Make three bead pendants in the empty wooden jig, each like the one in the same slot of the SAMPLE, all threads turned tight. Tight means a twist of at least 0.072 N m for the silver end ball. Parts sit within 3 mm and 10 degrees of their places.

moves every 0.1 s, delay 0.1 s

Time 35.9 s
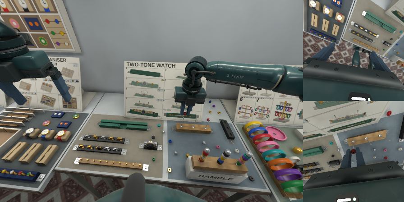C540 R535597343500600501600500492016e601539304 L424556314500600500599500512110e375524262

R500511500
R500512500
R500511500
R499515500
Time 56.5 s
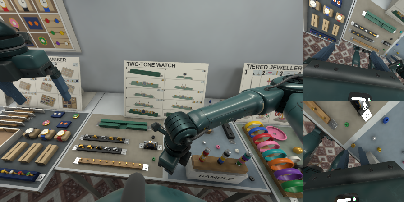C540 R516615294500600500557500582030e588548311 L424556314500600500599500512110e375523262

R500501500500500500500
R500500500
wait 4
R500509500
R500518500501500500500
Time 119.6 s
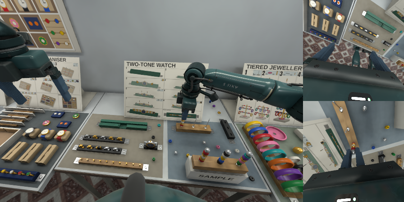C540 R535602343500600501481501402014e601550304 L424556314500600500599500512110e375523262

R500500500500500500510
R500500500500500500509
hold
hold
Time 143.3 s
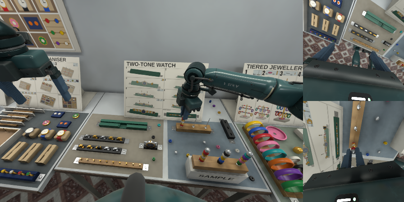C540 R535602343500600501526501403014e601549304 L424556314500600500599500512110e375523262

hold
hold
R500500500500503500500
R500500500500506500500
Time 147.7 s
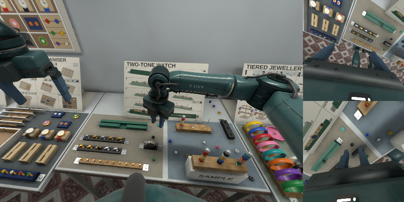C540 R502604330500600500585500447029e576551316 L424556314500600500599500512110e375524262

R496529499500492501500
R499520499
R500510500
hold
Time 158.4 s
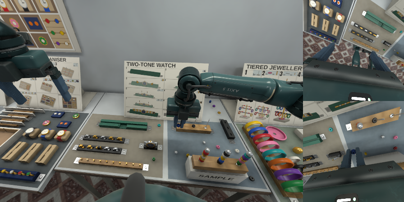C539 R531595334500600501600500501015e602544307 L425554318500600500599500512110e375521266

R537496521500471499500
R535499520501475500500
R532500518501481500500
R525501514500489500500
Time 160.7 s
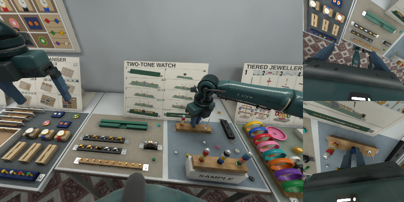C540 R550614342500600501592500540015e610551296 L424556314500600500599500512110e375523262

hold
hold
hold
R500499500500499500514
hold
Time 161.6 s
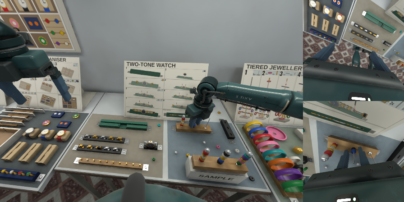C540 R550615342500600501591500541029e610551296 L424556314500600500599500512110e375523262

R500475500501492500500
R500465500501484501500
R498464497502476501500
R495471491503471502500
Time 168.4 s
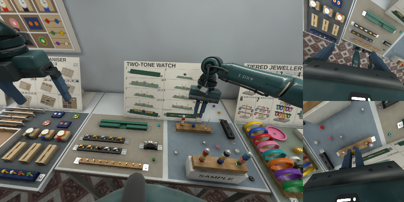C540 R549599340492597476404499528011e606548299 L424556314500600500599500512110e375523262

R500511500
R500512500
R500516500
R500519500e500505499
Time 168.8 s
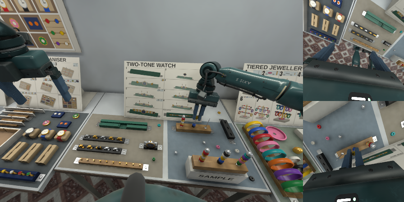C540 R549604340492597476404499528011e606551299 L424556314500600500599500512110e375523262

R500517500e500504499
R500513500e500501500
R500507500e500501500
hold
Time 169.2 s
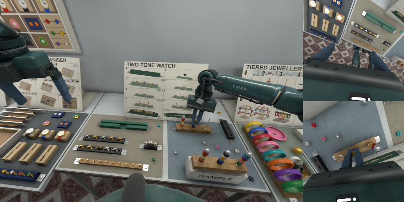C540 R549611340492597476404499528011e606552299 L424557314500600500599500512110e375524262

R500500500
hold
hold
hold
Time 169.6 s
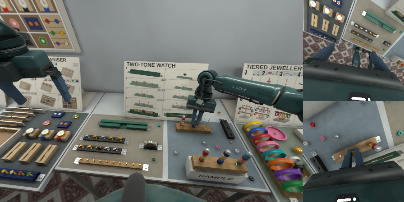C540 R549611341492597476404499528011e606552299 L424556314500600500599500512110e375524262

R500500500500500500518
hold
hold
hold
hold
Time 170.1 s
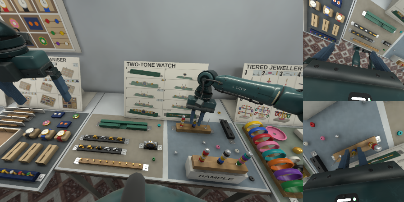C540 R549611341492597476404499528029e606552299 L424556314500600500599500512110e375524262

hold
R500495500
R500486500500501500500
R501475499501503500500
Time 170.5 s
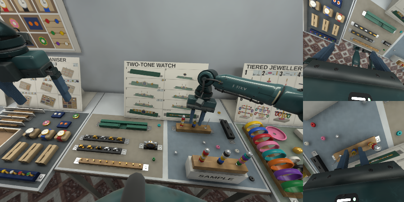C540 R549608340492597476404499529029e606551299 L424556314500600500599500512110e375524262

R503464497502505500500
R514467491503511499500
R529481480504518498500
R540494473506523497500
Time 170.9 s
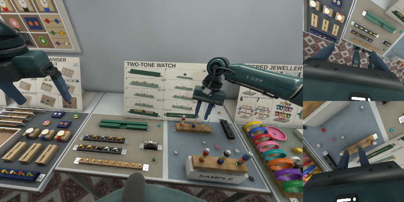C540 R556596336490598483410499544029e615546292 L424556314500600500599500512110e375524262

R543499471506525496500
R544500471506526495500
R544501470505526495500
R543507471504525494500
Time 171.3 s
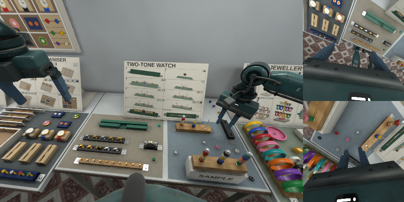C540 R575596323492600496434498575029e628544268 L424556314500600500599500512110e375524262

R541516473504524494500
R532527479503519495500
R520536487501511497500
R510536494500506498500
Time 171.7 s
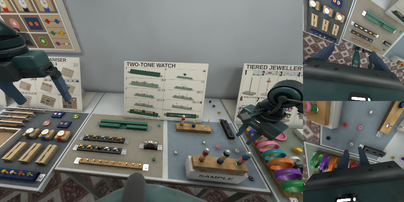C539 R590605317498600501458498591029e633540255 L425554318500600500599500512110e375521266

R503528498
R500516499
R500506500
R500501500
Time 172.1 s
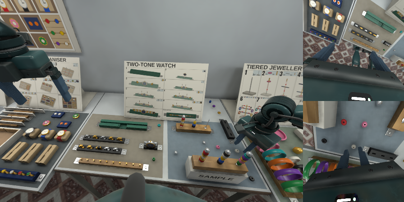C540 R590615314499600501460499591029e632543253 L424556314500600500599500512110e375524262

hold
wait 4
R500509501
R500518501
R499520500
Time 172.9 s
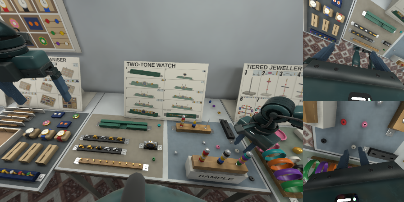C540 R590618314499600501459498591029e632544254 L424556314500600500599500512110e375524262

R500517500
R500510500
R500503500
hold
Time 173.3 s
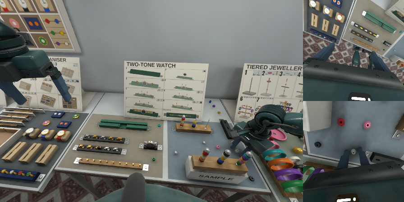C540 R590624314499600501459499591029e632544255 L424556314500600500599500512110e375523262

hold
R500500500500500500482
hold
hold
hold
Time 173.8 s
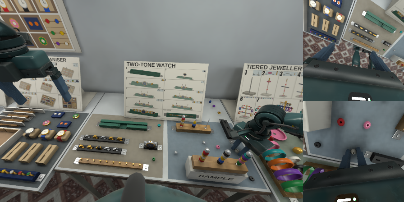C540 R590624314499600501459499591015e632544255 L424556314500600500599500512110e375524262

hold
hold
R500495500500501500500
R500487500500502500500
R499475500500504500500
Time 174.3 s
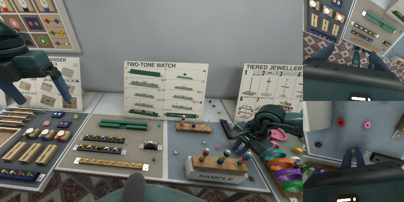C540 R590622314499600501460499592015e632544254 L424556314500600500599500512110e375524262

R498463501500507500500
R494457505500514500500
R486457511500522500500
R476465517500528500500
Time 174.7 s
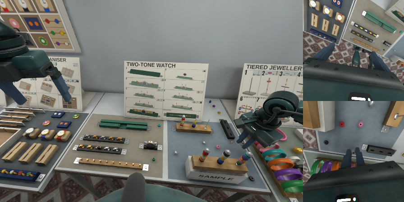C540 R588606315499600502476498597015e632543255 L424556314500600500599500512110e375524262

R469478522500531500500
R466489525500532500500e487503544
R465496525500533500500e483501545
R464499526500533500500e481500543
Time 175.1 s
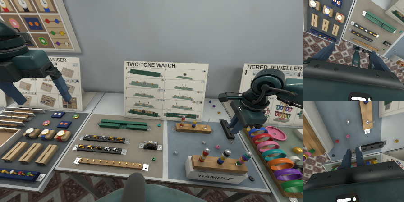C540 R574597325500600501522499597015e626544273 L424556314500600500599500512110e375523262

R464500526500533500500e478502541
R464500526500530500500
R465501525501524500500
R469500522501517501500
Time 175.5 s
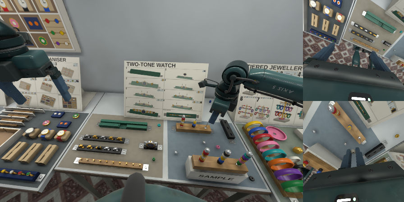C540 R558597336500600500563499577015e616545290 L424556314500600500599500512110e375523262

R477500516501509501500
R487500509
R495500504500500500500
hold
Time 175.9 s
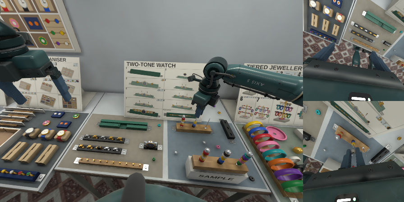C540 R550597342500600501572499569015e610546296 L424556314500600500599500512110e375523262

hold
hold
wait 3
R500505500
R500510500
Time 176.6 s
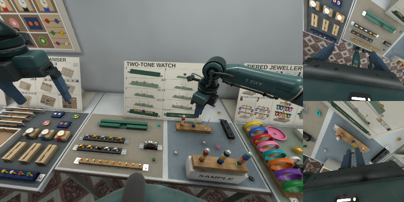C540 R550597342500600501572499569015e610546296 L424556314500600500599500512110e375523262

R500511500
R500510499
R500511499
R500513500
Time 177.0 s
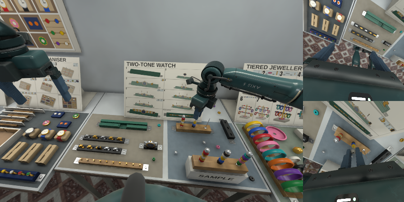C540 R550602342500600501572499569015e610548296 L424556314500600500599500512110e375523262

R500513500
R500512500
R500507500
hold
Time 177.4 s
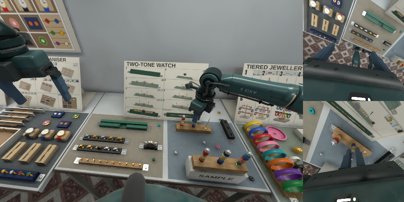C540 R550607342500600501572499569015e610550296 L424556314500600500599500512110e375523262

hold
R500500500500500500515
hold
hold
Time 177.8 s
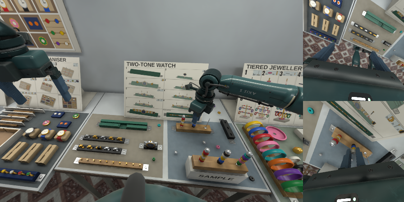C540 R550607342500600501572499569024e610550296 L424556314500600500599500512110e375523262

hold
R500498500
R500491500500502500500
R501482499500504500500
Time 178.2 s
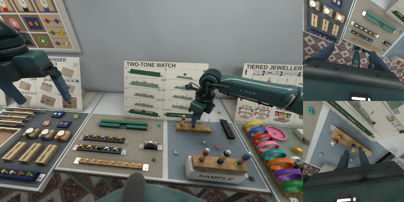C540 R550607342500600501572499569030e610549296 L424556314500600500599500512110e375523262

R506475492499509499500
R513473483499515499500
R518483475498523499500
R521494471496530498500
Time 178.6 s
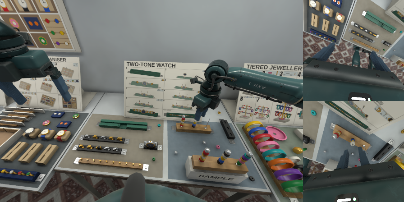C540 R553596337501600500583499555030e615546291 L424556314500600500599500512110e375523262

R520500471495533498500
R519500472496533499500
R519500473496533500500
R518500473496534500500
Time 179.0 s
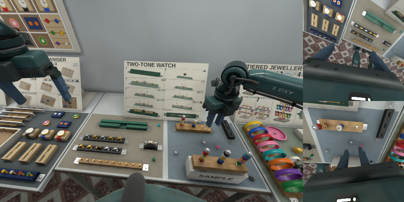C540 R562596324500600493600500509030e623545280 L424556314500600500599500512110e375523262

R518500473496534500500
R518500473496533501500
R518500474496533502500
R518500474496533502500
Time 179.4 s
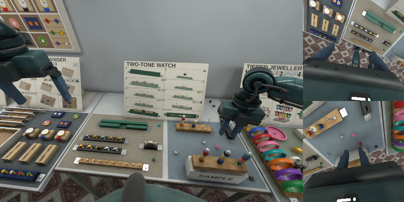C540 R570596312494599489591501459030e630544265 L424556314500600500599500512110e375523262

R518500474496533502500
R517499475497533502500
R517500475497533503500
R518503474497533504500e502496448
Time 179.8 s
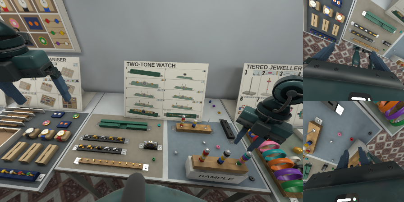C540 R578596301484598489560501420030e633540244 L424556314500600500599500512110e375523262

R519510474498533504500
R518519475499531503500
R514530480499523502500
R509537488500514501500
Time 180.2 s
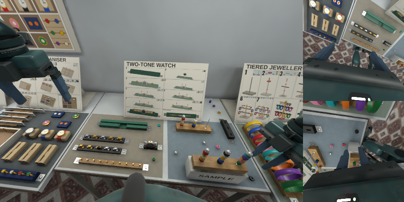C540 R586602290475597497516501401030e631538223 L424556314500600500599500512110e375523262

R504533495500506501500
R502523498500502500500
R501511500
R500503500
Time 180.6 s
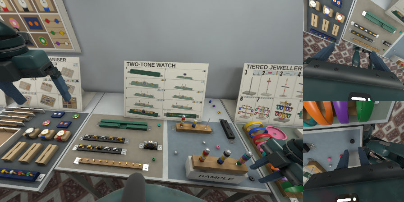C540 R588615288474596499507501400030e631536224 L424556314500600500599500512110e375523262

R500500500500500500500
hold
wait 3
R500509500e501504502
R500518500
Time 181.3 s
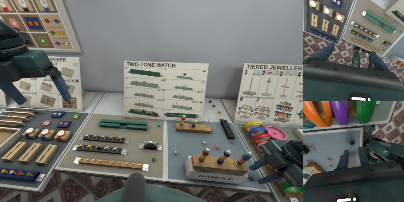C540 R588615288474596499507501400030e631537224 L424556314500600500599500512110e375523262

R500520500
R500517500
R500510499
R500503500
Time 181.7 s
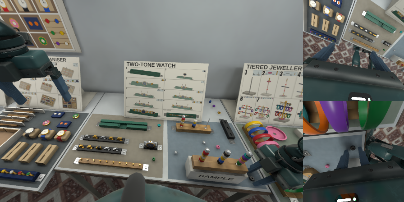C540 R588623288474596499507501400030e632538227 L424556314500600500599500512110e375523262

hold
hold
R500500500500500499482
hold
R500500500500500500500
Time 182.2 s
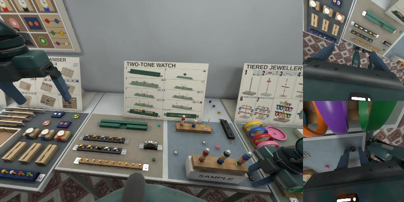C540 R588624288474597499507501400022e632538228 L424556314500600500599500512110e375523262

hold
hold
hold
R500495500500500500496
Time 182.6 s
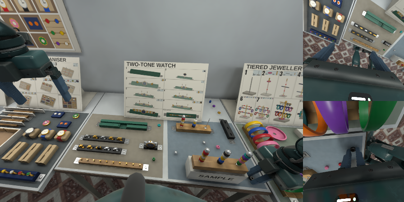C540 R588624288474597499507501400015e632538228 L424556314500600500599500512110e375523262

R500486500500499500500
R499474501500497500500
R499462501500494500500
R495456507500489500500e500505499
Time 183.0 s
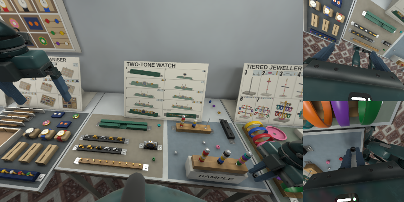C540 R588613289475597498511501401015e631537224 L424556314500600500599500512110e375523262

R487457516500482500500e505510519
R480465526500475500500
R475478534499469500500
R471490539499466501500
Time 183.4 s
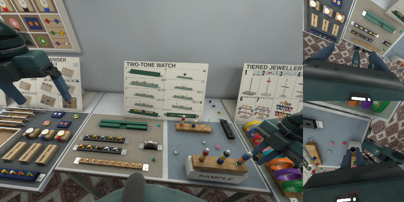C539 R581595301477597489545501411015e634538244 L425554318500600500599500512110e375521266

R470497541500466501500
R470500541501467500500
R471500540501467500500
R471500541501467500500e472504562
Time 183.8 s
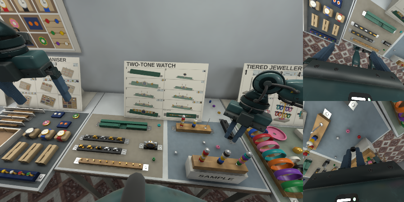C540 R567597316485597479583501445015e627545272 L424556314500600500599500512110e375523262

R471500542501468500500
R472500540501472500500
R473501538500479500500
R477501532501487500500
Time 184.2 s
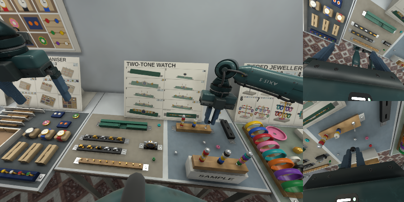C540 R555596334495597475599500483015e612546295 L424556314500600500599500512110e375523262

R483500523501494500500
R490500513501498500500
R496500505
hold
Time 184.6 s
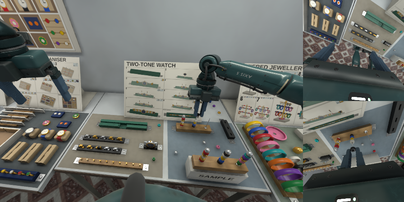C540 R549596340497597476599500489015e605546301 L424556314500600500599500512110e375523262

hold
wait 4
R500505500499500500500
R501510501
R501511501
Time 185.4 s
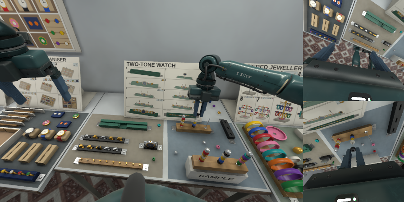C540 R549598340497597475599500489015e605547301 L424556314500600500599500512110e375523262

R500510500
R499510499
R500510500
R500506500
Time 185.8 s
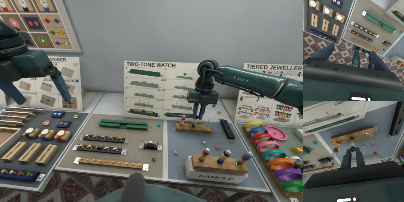C540 R549602340497597475599500489015e605549301 L424556314500600500599500512110e375523262

R500502500
hold
hold
R500500500500500500514
hold
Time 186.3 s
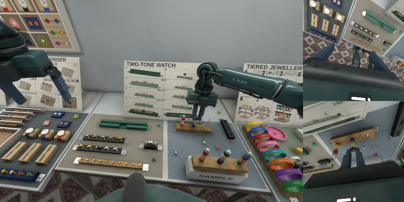C540 R549603340497597475599500489015e605549301 L424556314500600500599500512110e375523262

hold
hold
R500495500
R500487500500499500500
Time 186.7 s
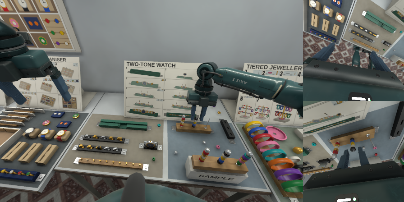C540 R549603340497597475599500489029e605549301 L424556314500600500599500512110e375523262

R495483494501495500500
R486483483503489500500
R478487474506482500500
R473495469508475500500
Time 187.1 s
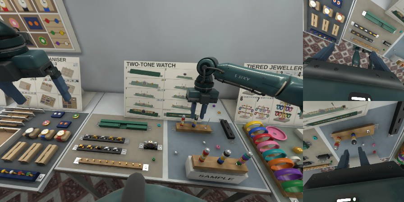C540 R545596335500598478600500501029e605546301 L424556314500600500599500512110e375523262

R471500467508471501500e496496504
R470502466508470503500
R470508467508470504500
R472518469507472504500
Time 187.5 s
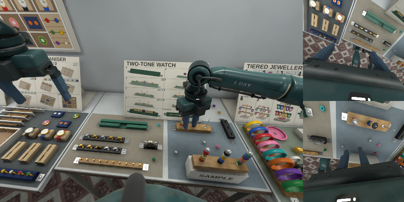C540 R533596321504600493590500543029e602545303 L424556314500600500599500512110e375523262

R478529476505477504500
R487536486503485503500
R494534494501492502500
R498525498
